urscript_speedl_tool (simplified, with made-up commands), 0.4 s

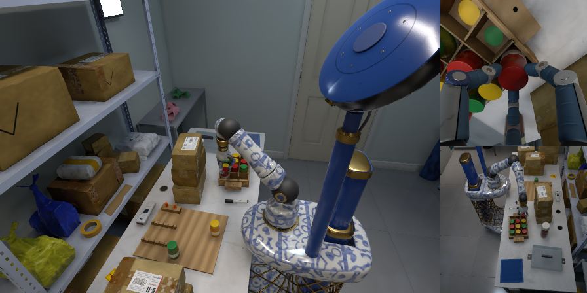R -6 933 1137, 1 100 0, -99 1 -14, 37, tips 0 -27 146, 23 12 146, -23 13 146. Base. Camera 1041, -2 56 83, 100 3 0

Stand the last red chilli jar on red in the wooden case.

speedl(in_tool([0.001, 0.001, 0.037, 0.00, 0.00, 0.00]), a=5)
rq_move(214)
set_thumb([0.000, 0.000, 0.000])
set_index([0.000, 0.000, 0.000])
set_middle([0.000, 0.000, 0.000])
set_base([0.000, 0.000, 0.000])
